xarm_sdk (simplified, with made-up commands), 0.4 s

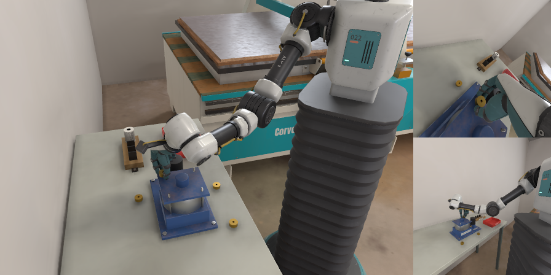R 515 -419 141, 1 0 -100, -44 -90 0, 22, tips 15 28 125, 24 64 126, 7 65 127, -10 40 66, -21 39 60. Base. Camera 1114 103 754, -72 -44 -53, -52 86 -1
arm.set_servo_cartesian([514.9, -419.3, 141.1, -180.0, -0.4, -26.1])
arm.set_gripper_position(191)
arm.move_thumb(14.7, 27.9, 124.6)
arm.move_index(23.7, 64.0, 125.6)
arm.move_middle(6.9, 64.9, 126.6)
arm.move_ring(-9.9, 40.2, 66.2)
arm.move_little(-21.3, 38.9, 59.7)
base.move(0.0, 0.0, 0.0)

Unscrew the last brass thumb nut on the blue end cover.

arm.set_servo_cartesian([514.1, -419.0, 140.7, -180.0, 0.1, -0.4])
arm.set_gripper_position(15)
arm.move_thumb(18.9, 60.6, 110.9)
arm.move_index(21.6, 47.8, 119.7)
arm.move_middle(5.2, 47.1, 117.5)
arm.move_ring(-9.9, 40.2, 62.2)
arm.move_little(-20.3, 38.8, 56.7)
